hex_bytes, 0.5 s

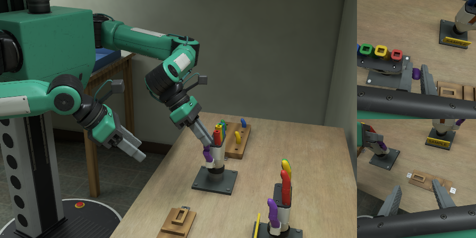R -94 424 814, 69 71 17, 23 0 -97, 58. L 81 475 972, 60 77 -21, -29 -4 -96, 15. Base. Camera 1431, 0 39 92, 100 -1 0

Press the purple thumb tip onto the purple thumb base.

7FF7FE7FC8008008007867A580386C800800800FFF800800800
